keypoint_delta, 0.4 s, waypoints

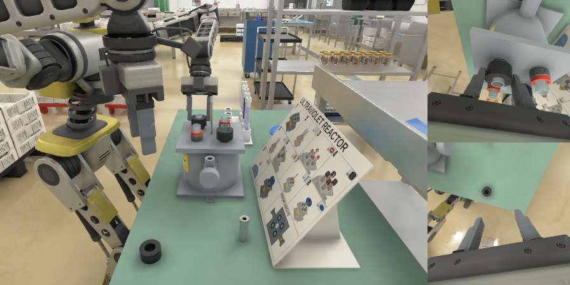R -112 192 394, 0 100 0, 47 0 -88, 58. L -44 321 805, -2 87 -50, 100 0 -5, 47. Base. Camera 523, 0 45 89, 100 -1 0

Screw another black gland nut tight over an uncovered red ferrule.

R499500501501500500502500500 L540500485404500496452500564 B500500500
